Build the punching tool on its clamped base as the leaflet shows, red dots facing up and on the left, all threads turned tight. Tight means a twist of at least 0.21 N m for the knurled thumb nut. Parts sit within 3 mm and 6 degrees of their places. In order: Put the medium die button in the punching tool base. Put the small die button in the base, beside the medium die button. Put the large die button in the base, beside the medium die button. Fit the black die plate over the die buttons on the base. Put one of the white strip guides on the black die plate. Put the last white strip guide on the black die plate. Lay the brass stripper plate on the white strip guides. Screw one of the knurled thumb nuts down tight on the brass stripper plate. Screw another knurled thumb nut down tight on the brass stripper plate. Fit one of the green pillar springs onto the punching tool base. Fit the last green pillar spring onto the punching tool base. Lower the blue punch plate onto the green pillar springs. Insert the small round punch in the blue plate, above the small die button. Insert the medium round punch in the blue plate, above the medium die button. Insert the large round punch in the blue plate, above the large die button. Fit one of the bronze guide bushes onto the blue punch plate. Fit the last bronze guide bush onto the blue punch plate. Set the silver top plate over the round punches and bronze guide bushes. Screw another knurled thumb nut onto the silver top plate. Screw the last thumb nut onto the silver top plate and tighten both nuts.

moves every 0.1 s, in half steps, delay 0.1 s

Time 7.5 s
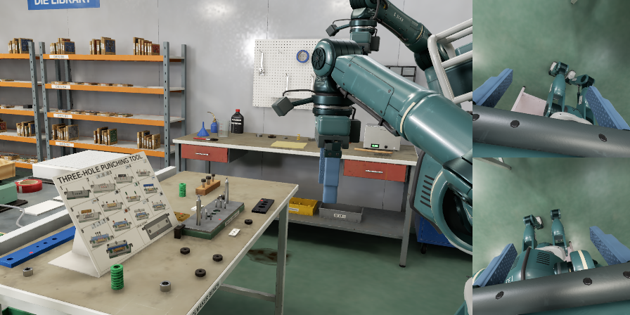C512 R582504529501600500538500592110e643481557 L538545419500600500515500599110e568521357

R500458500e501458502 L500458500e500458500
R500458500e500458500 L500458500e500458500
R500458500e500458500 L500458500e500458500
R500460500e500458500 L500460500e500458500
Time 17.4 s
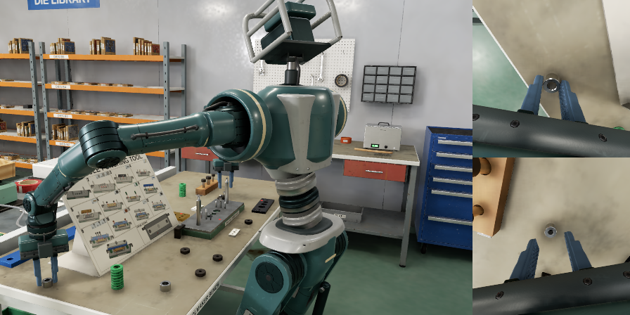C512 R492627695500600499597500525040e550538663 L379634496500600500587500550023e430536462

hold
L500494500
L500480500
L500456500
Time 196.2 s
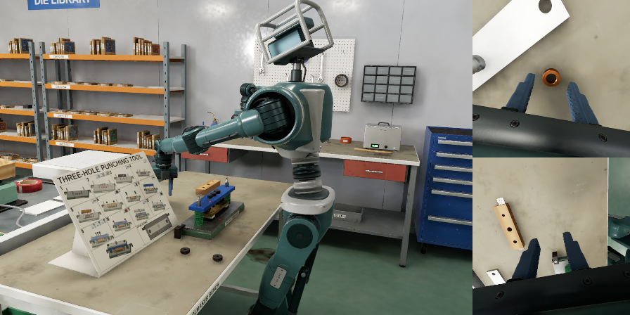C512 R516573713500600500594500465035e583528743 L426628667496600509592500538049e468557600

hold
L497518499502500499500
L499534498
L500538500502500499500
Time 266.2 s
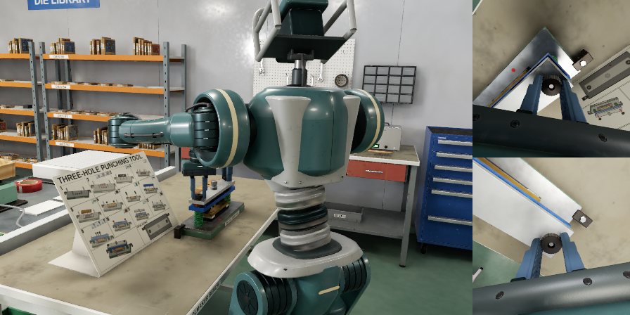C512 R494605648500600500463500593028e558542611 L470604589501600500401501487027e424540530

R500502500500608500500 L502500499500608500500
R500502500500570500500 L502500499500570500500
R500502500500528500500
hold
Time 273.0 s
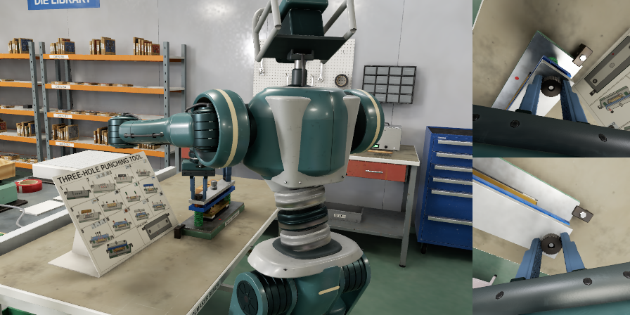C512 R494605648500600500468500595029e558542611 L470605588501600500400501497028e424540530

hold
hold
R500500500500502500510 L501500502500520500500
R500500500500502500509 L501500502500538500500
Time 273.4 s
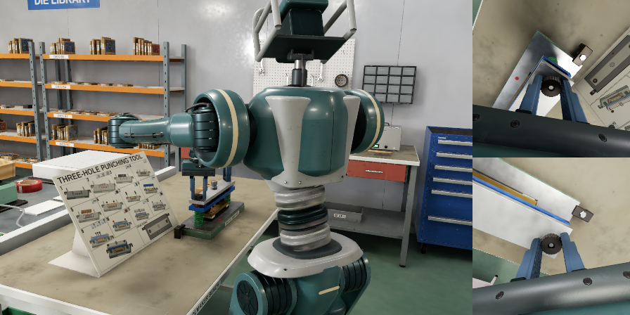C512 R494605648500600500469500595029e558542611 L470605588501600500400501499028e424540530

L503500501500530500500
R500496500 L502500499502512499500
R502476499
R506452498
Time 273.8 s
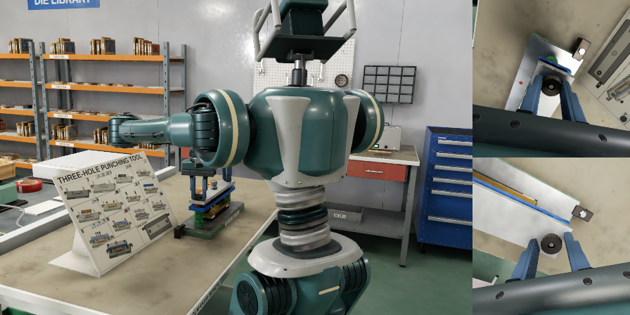C512 R494605648500600500470500595038e558542611 L470605589501600500401501516027e424540530

R522438490501496502500
R545438478500494500500
R576446464500490500500
R600454453498486501500
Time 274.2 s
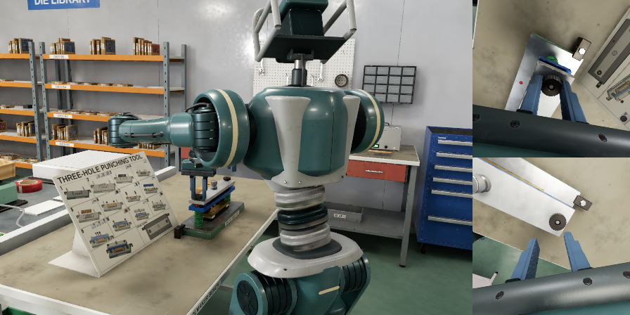C512 R500592645500600500467500594038e567537614 L470605589501600500401501516027e424540530

R616462445498486501500
R617468443497486499500
R619472442499484498500e625484486
R617474443497484499500e624482476
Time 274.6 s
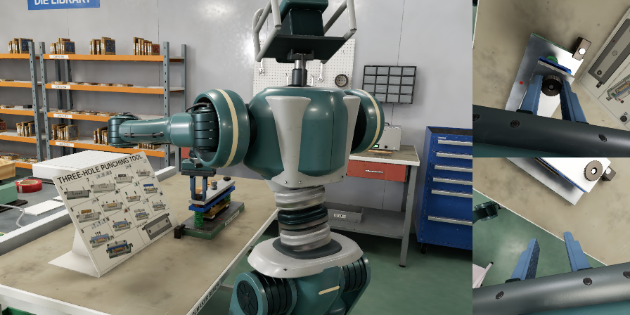C512 R524585634499600500457499590038e594534616 L470605589501600500401501516027e424540530

R617476443497484499500 Le501494502
R619476442497484499500
R619474442499484498500
R619476442499484498500
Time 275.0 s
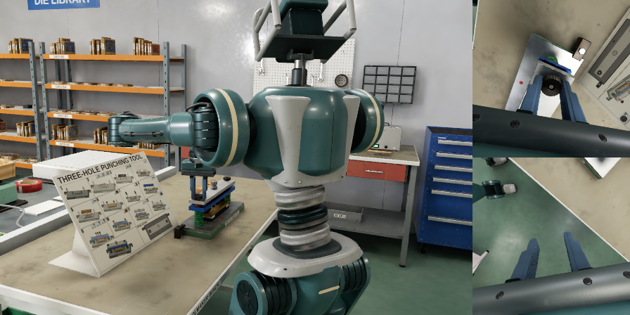C512 R548579622499600500447499585038e619530609 L470605589501600500401501516027e424539530

R613476444497484499500
R609476448497486499500
R587482458497488499500
R563486469497492499500
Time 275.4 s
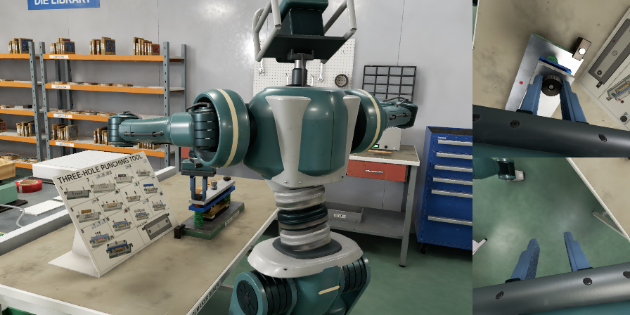C512 R571574611499600500439499579038e641529594 L470605589501600500401501516027e424539530

R534494483
R512498493500498500500
hold
hold
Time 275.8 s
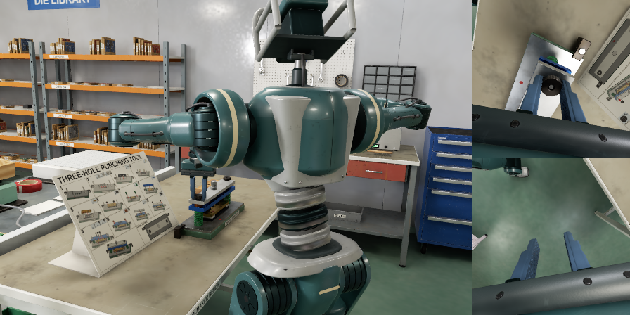C512 R577573608499600500436500577038e648529586 L470605589501600500401501516027e424539530

L502500499498502501511
hold
L502500499500502500500
hold
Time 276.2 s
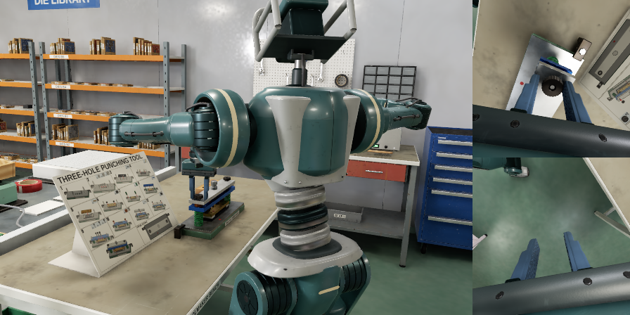C512 R577573608500600500436500577038e648529586 L471605589501600500401501516038e424539531

L498496501
L498476501
L497454497
L488442481500492500500
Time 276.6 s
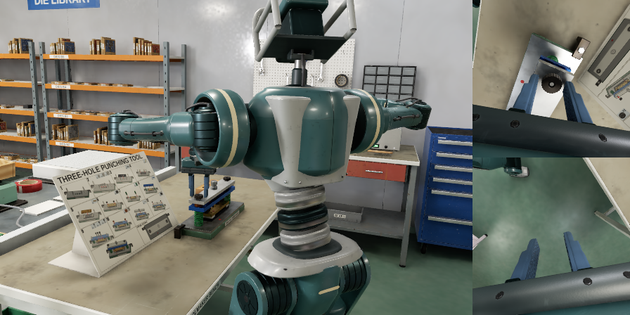C512 R577573608500600500436500577038e648529586 L471601589501600500401501517038e424538530

L475438462500484500500
L458442439500476500500
L446448420500468500500
L440458409500464500500
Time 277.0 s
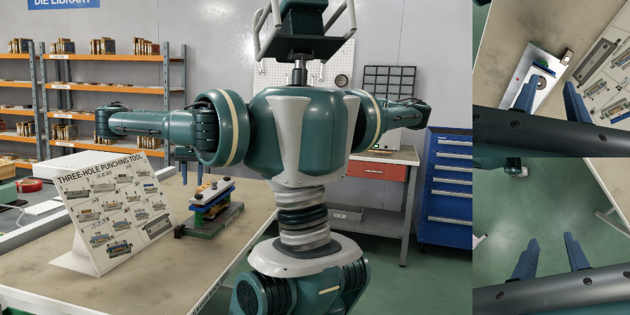C512 R577573608499600500436500577038e648529586 L464589579501600501400501504038e418532522

L438464404498462501500
L438466404498462501500
L437468402498460501500
L438470404500462500500
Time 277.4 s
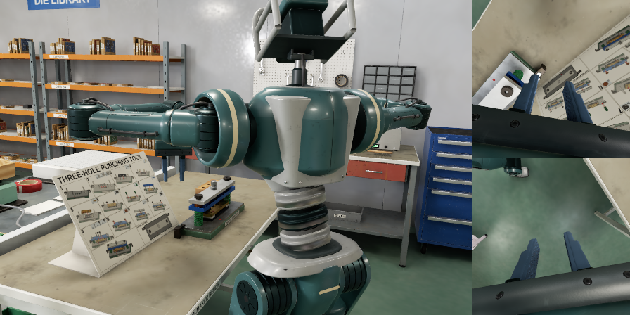C512 R577573608499600500436500577038e648529586 L451581559500600501403500476038e409529500

L438470404499462498500
L438472406497462499500
L443474413498464501500
L454478430498472501500
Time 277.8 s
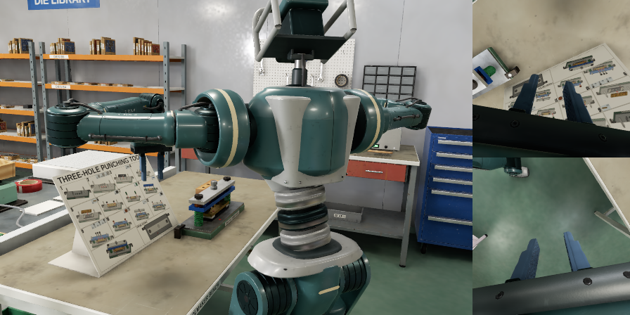C512 R577573608499600500436500577038e648529586 L438575539501600501413501451038e409528473

L466484449498480501500
L481492473
hold
L500500500500500500500
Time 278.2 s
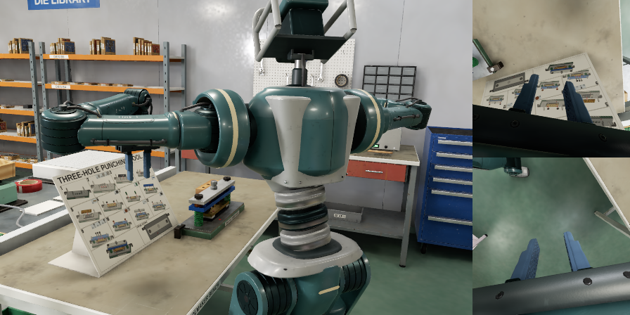C512 R577573608500600500436500577038e648529586 L433572530500600501419501441038e412528458

hold
hold
hold
hold
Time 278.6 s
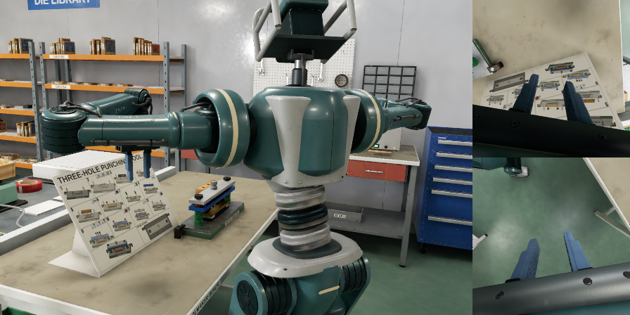C512 R577573608500600500436500577038e648529586 L433572530500600501420501441038e412528458

hold
hold
hold
hold
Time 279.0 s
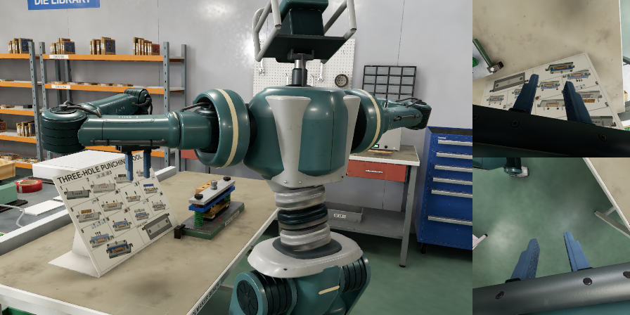C512 R577573608500600500436500577038e648529586 L433572530500600501420501441038e412528458

done
